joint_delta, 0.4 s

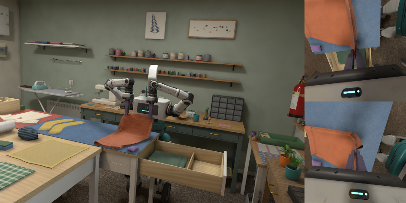R joints 133 21 -99 86 -55 98 -26, 427 -73 312, 7 0 -100, -100 0 -7, 9. L joints 127 31 -91 91 119 -105 -26, 426 131 311, 7 0 -100, -100 -1 -7, 8. Torso joints 196. Base. Camera 1968 670 724, -93 -32 -17, -34 94 8

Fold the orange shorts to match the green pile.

R481455490376482529431496 L500451469378487489419496 T499 B500500500
